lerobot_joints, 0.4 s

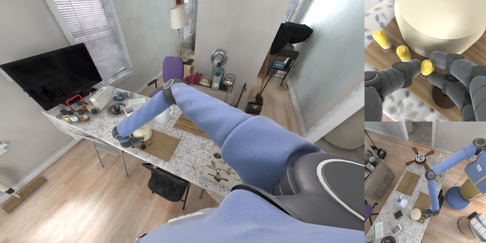R joints 80 0 -125 78 -59 -40 -82, 855 78 811, 57 -16 -80, -28 -96 0, 9, tips 0 -16 177, 15 15 178, -15 15 179. Torso joints 882. Base. Head -23 46. Camera 133 -34 1699, 64 -27 -72, -39 -92 0
{"j1.pos": 80.1, "j2.pos": 0.3, "j3.pos": -124.7, "j4.pos": 78.0, "j5.pos": -58.6, "j6.pos": -39.6, "j7.pos": -82.4, "grip.pos": 6, "thumb_x.pos": 0.0, "thumb_y.pos": -16.0, "thumb_z.pos": 176.6, "index_x.pos": 15.2, "index_y.pos": 15.3, "index_z.pos": 177.8, "middle_x.pos": -15.2, "middle_y.pos": 15.3, "middle_z.pos": 178.6, "t1.pos": 882.3, "forward.pos": 0.0, "left.pos": 0.0, "turn_left.pos": 0.0, "pan.pos": -22.9, "tilt.pos": 45.8}

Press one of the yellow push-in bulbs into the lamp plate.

{"j1.pos": 80.6, "j2.pos": 0.5, "j3.pos": -124.4, "j4.pos": 78.6, "j5.pos": -59.2, "j6.pos": -39.5, "j7.pos": -82.1, "grip.pos": 0, "thumb_x.pos": 0.0, "thumb_y.pos": -9.0, "thumb_z.pos": 173.6, "index_x.pos": 15.2, "index_y.pos": 11.2, "index_z.pos": 175.7, "middle_x.pos": -15.2, "middle_y.pos": 6.4, "middle_z.pos": 175.6, "t1.pos": 882.3, "forward.pos": 0.0, "left.pos": 0.0, "turn_left.pos": 0.0, "pan.pos": -22.8, "tilt.pos": 45.8}
